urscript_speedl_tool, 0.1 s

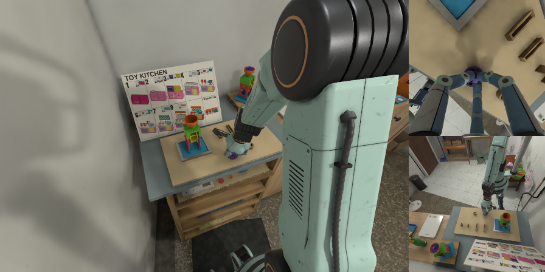R 120 596 477, -5 95 31, 80 -15 59, 8, tips 0 -13 146, 8 4 145, -11 8 146. Camera 634, 0 72 69, 100 0 0

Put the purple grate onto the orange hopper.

speedl(in_tool([0.050, 0.018, -0.119, 0.02, 0.01, -0.08]), a=5)
rq_move(255)
set_thumb([0.000, 0.000, 0.000])
set_index([0.000, 0.000, 0.000])
set_middle([0.000, 0.000, 0.000])
